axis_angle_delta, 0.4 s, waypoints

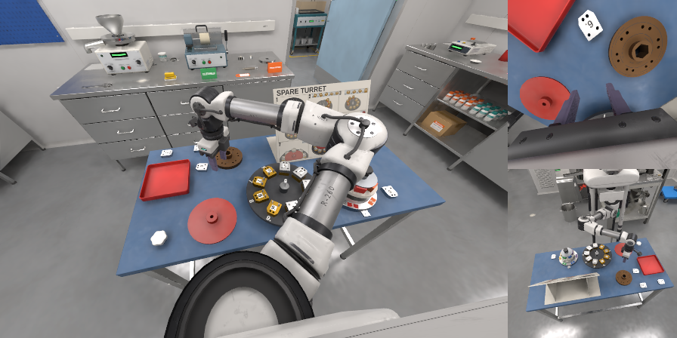R 686 49 106, -1 0 -100, 86 -51 -1, 50. Base. Head -9 49. Camera 247 -12 552, 65 -10 -75, -15 -99 0

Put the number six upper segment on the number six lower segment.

position: 7.4 8.5 -6.1; rotation: 0.01 -0.02 1.00 20.8
base: 0.0 0.0 0.0
